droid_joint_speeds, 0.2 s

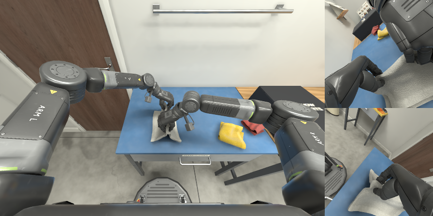R joints 75 36 -89 110 86 -54 -20, 368 -22 261, 0 -5 -100, 0 100 -5, 7, tips 14 29 125, 21 52 126, 4 52 127, -13 49 123, -28 49 109. L joints 96 13 -122 68 -31 39 112, 516 -31 261, 0 -5 -100, 0 100 -5, 6, tips 15 -30 125, 21 -52 126, 4 -51 125, -13 -47 122, -28 -75 109. Torso joints 339. Base. Head 0 48. Camera 78 -1 770, 66 0 -75, 0 -100 0

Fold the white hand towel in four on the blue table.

[0.28, -0.01, 0.06, 0.12, 0.13, -0.31, 0.18, 1.00, 0.000, 0.000, 0.000, 0.000, 0.000, 0.000, 0.000, 0.000, 0.000, 0.000, 0.000, 0.000, 0.000, 0.000, 0.000, 0.14, 0.03, 0.11, 0.08, 0.08, 0.04, 0.06, 1.00, 0.000, 0.000, 0.000, 0.000, 0.000, 0.000, 0.000, 0.000, 0.000, 0.000, 0.000, 0.000, 0.000, 0.000, 0.000, -0.008, 0.000, 0.000, 0.00, 0.00, 0.00]
